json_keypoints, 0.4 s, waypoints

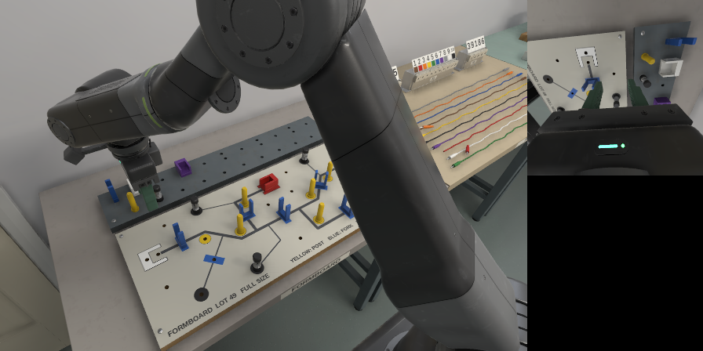R 601 249 104, 0 0 -100, 100 -1 0, 46. Base. Camera 100 306 591, 60 -41 -69, -55 -83 2
{"arm": {"points": [601.0, 249.2, 223.6, 567.7, 249.3, 103.7, 633.7, 248.8, 103.5]}, "base": [0.0, 0.0, 0.000]}

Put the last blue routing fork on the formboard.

{"arm": {"points": [737.1, 303.4, 203.5, 704.2, 303.8, 83.4, 770.3, 303.1, 83.5]}, "base": [0.0, -0.1, 0.000]}
